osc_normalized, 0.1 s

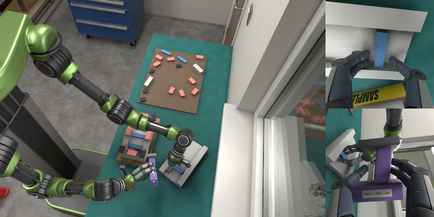R 579 -46 193, 73 68 0, 0 0 100, 47, tips 0 -34 146, 12 32 147, -12 28 147. L 675 48 38, 0 -1 -100, -42 -91 1, 43, tips 0 30 146, 12 -30 146, -12 -31 146. Base. Camera 709 -402 1302, -12 53 -84, 97 23 1

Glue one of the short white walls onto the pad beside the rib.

[0.000, 0.000, 0.000, 0.000, 0.000, 0.000, 0.49, 0.000, 0.000, 0.000, 0.000, 0.000, 0.000, 0.000, 0.000, 0.000, 0.004, 0.053, 0.075, 0.001, 0.001, 0.035, 0.33, 0.000, 0.000, 0.000, 0.000, 0.000, 0.000, 0.000, 0.013, 0.000, 0.000, 0.000, 0.000]
